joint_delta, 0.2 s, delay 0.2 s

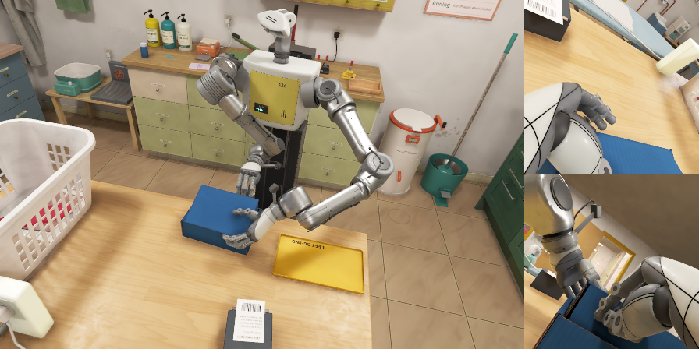R joints 111 7 -115 114 -158 106 -34, 578 79 102, 76 9 -65, 65 2 76, 0, tips 20 55 131, 30 54 135, 6 48 132, -11 51 129. L joints 53 52 -57 81 -77 30 -119, 714 83 101, -5 -93 -36, -91 -11 40, 76, tips 11 -4 134, 25 -96 135, 7 -97 135, -12 -97 132. Torso joints 699. Base. Camera 1405 399 927, -74 -24 -63, -36 93 7

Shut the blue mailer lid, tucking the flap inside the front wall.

R557458484534571520573500t499493501i496501500m500505503r500503502 L430475552499527464342491t500493500i500502500m500501500r500500500 B500500500
